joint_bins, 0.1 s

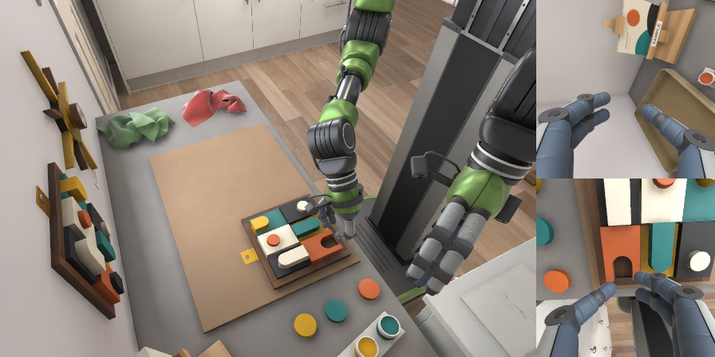R joints -45 8 78 32 -61 122, 387 150 869, 1 -1 -100, 5 -100 2, 22, tips 0 -20 145, 12 19 146, -12 19 146. L joints 25 -10 140 0 -110 0, 461 395 1161, 79 36 -50, -46 -21 -86, 38, tips 0 28 145, 12 -27 147, -12 -27 147. Torso joints 778. Base. Camera 700 478 1542, -27 -60 -76, -91 42 -1

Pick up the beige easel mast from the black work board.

128 118 149 131 112 108 44 128 128 128 128 128 128 128 128 128 128 128 128 128 128 128 77 128 128 128 128 128 128 128 128 128 128 128 128 128
